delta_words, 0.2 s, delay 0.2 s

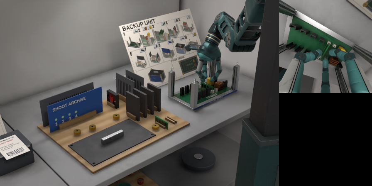R 279 743 1562, -1 100 2, 80 0 60, 24, tips 0 -20 153, 18 10 153, -18 10 153. Base. Camera 816, 0 46 89, 100 1 0

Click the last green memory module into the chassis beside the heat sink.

R left 57 up 41 near 28 cw 13 close 4t500501500i499499500m502499500 B500500500
